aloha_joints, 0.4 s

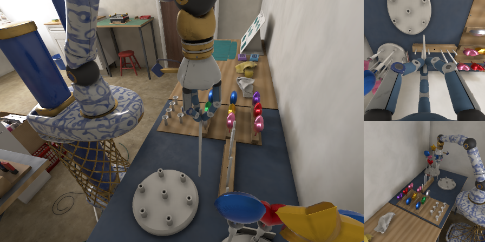R joints 15 27 -10 76 6 76 -86, 539 -186 322, 2 0 -100, 49 87 2, 3, tips 0 -8 147, 9 4 148, -9 4 148. Torso joints 574. Base. Camera 601 -533 600, -23 73 -64, 97 24 -7
[0.255, 0.477, -0.181, 1.327, 0.100, 1.325, -1.494, 0.02, 0.000, -0.008, 0.147, 0.009, 0.004, 0.148, -0.009, 0.004, 0.148, 0.574, 0.000, 0.000, 0.000]

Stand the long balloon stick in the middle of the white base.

[0.393, 0.311, -0.219, 1.559, 0.098, 1.251, -1.686, 0.00, 0.000, -0.003, 0.144, -0.007, -0.001, 0.139, 0.007, -0.001, 0.139, 0.574, 0.000, 0.000, 0.000]
